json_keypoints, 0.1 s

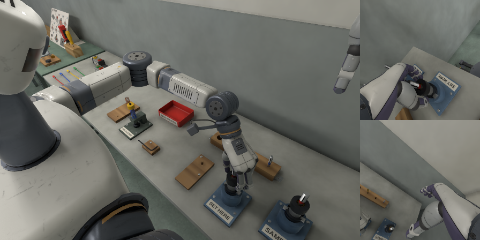R 488 -283 485, 0 0 -100, 100 0 0, 96, tips 15 -12 123, 21 106 124, 4 106 125, -13 107 122, -28 104 102. L 400 -150 129, 0 1 -100, 35 94 1, 47, tips 15 -16 124, 24 -78 125, 6 -78 125, -10 -41 64, -21 -39 59. Camera 78 -309 674, 49 57 -66, 70 -71 -8
{"right": {"points": [488.5, -283.4, 605.0, 430.5, -283.2, 485.0, 546.5, -283.3, 485.0], "thumb": [14.9, -12.0, 123.1], "index": [21.1, 105.6, 124.2], "middle": [3.9, 106.3, 125.3], "ring": [-12.6, 106.7, 121.6], "little": [-28.1, 104.4, 102.2]}, "left": {"points": [399.6, -150.7, 249.3, 411.7, -118.2, 129.6, 387.9, -181.4, 129.1], "thumb": [14.7, -15.6, 124.4], "index": [23.5, -78.2, 125.2], "middle": [5.8, -78.1, 124.9], "ring": [-9.8, -41.0, 64.3], "little": [-21.5, -39.1, 59.1]}}

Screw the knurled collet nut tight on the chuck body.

{"right": {"points": [488.4, -284.1, 605.0, 430.4, -283.9, 485.0, 546.4, -284.0, 484.9]}, "left": {"points": [399.0, -150.0, 249.0, 399.9, -116.4, 129.0, 398.8, -183.8, 129.0], "thumb": [14.6, -15.8, 124.4], "index": [23.5, -78.0, 125.2], "middle": [5.8, -77.7, 124.8], "ring": [-9.8, -41.0, 65.5], "little": [-21.5, -39.5, 58.7]}}
